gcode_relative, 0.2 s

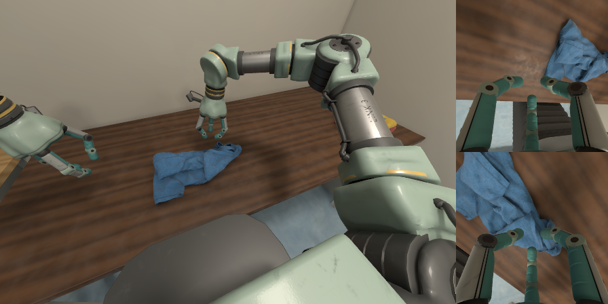R 552 -142 925, 5 15 -99, 26 -96 -13, 33, tips 0 -25 147, 21 13 146, -21 12 147. L 469 215 990, 7 -21 -98, 70 -69 20, 34, tips 0 25 147, 21 -13 147, -21 -13 147. Base. Head -22 45. Camera 101 -30 1286, 65 -26 -71, -37 -93 0

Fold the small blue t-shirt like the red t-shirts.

T1 G91 G1 X0.4 Y4.3 Z-0.1 A0.0 B0.0 C0.0 S33.9
T2 G91 G1 X0.0 Y0.0 Z0.0 A0.0 B0.0 C0.0 S33.8
M100 (base) -0.1 -4.6 0.0
